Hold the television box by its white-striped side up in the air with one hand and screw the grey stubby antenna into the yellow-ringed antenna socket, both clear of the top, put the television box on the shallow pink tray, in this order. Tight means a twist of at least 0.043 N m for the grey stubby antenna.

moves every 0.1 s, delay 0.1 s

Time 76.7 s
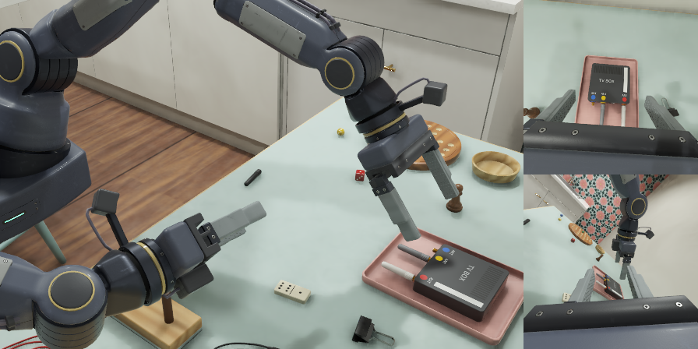C534 R496613394575502566542422454050e376589362 L558627413549578461437500422110e467558479

done
